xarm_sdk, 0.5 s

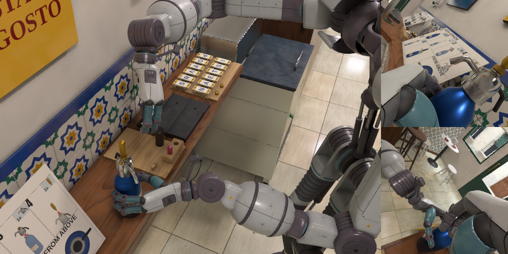R 667 -40 265, 22 3 -98, -7 100 2, 49, tips 21 23 153, 34 93 155, 9 93 155. L 743 77 110, 75 -63 -20, -64 -77 -1, 69, tips 22 -12 153, 30 -101 155, 5 -102 154. Base. Camera 700 829 1021, -14 -73 -67, -99 16 3
right.set_servo_cartesian([667.1, -40.4, 265.4, 179.1, 12.7, -176.4])
right.set_gripper_position(351)
right.move_thumb(20.8, 23.5, 153.3)
right.move_index(33.6, 93.0, 154.8)
right.move_middle(8.8, 93.1, 155.1)
left.set_servo_cartesian([742.9, 76.9, 109.6, -176.7, -78.5, -43.1])
left.set_gripper_position(492)
left.move_thumb(21.8, -12.3, 153.2)
left.move_index(30.1, -100.8, 154.5)
left.move_middle(5.4, -102.4, 154.2)
base.move(0.0, 0.0, 0.0)

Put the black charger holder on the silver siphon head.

right.set_servo_cartesian([631.4, -127.5, 186.2, 179.5, 5.4, -179.8])
right.set_gripper_position(354)
right.move_thumb(20.9, 23.2, 153.3)
right.move_index(33.6, 92.7, 154.8)
right.move_middle(8.8, 93.2, 155.0)
left.set_servo_cartesian([743.2, 76.6, 109.6, -177.2, -78.5, -42.6])
left.set_gripper_position(387)
left.move_thumb(23.5, -38.5, 150.8)
left.move_index(29.5, -85.2, 152.4)
left.move_middle(6.0, -92.6, 152.4)
base.move(0.0, -0.1, 0.0)
